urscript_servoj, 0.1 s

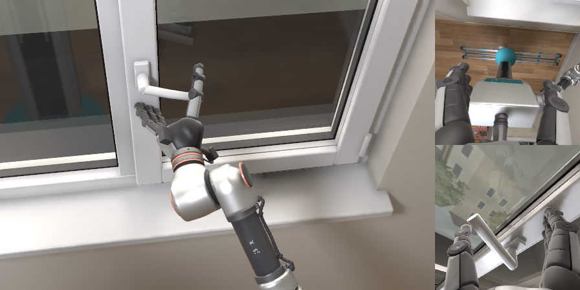R joints 14 52 8 122 -150 40 70, 643 -389 1372, 100 7 5, -1 68 -73, 126, tips 0 -76 145, 23 70 148, 0 72 148, -23 74 147. L joints 158 9 -112 75 -25 103 -30, 337 -6 1619, 0 0 -100, 0 -100 0, 126, tips 0 76 145, 23 -74 147, 0 -74 147, -23 -74 147. Torso joints 892. Camera -207 -311 2381, 57 -12 -81, -14 -99 4
servoj([0.2506, 0.9045, 0.1334, 2.1282, -2.6133, 0.6963, 1.2241]) # right
rq_move(0) # right
set_thumb([0.000, -0.076, 0.145]) # right
set_index([0.023, 0.070, 0.148]) # right
set_middle([0.000, 0.072, 0.148]) # right
set_ring([-0.023, 0.074, 0.147]) # right
servoj([2.7531, 0.1584, -1.9583, 1.3116, -0.4285, 1.7983, -0.5227]) # left
rq_move(0) # left
set_thumb([0.000, 0.076, 0.145]) # left
set_index([0.023, -0.074, 0.147]) # left
set_middle([0.000, -0.074, 0.147]) # left
set_ring([-0.023, -0.074, 0.147]) # left
set_torso([0.892])

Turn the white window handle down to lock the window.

servoj([0.2319, 1.0532, 0.1419, 2.1107, -2.5912, 0.6119, 1.1882]) # right
set_thumb([0.000, -0.076, 0.144]) # right
set_index([0.023, 0.070, 0.149]) # right
set_middle([0.000, 0.072, 0.147]) # right
set_ring([-0.023, 0.074, 0.146]) # right
servoj([2.7534, 0.1599, -1.9583, 1.3132, -0.4292, 1.7980, -0.5230]) # left
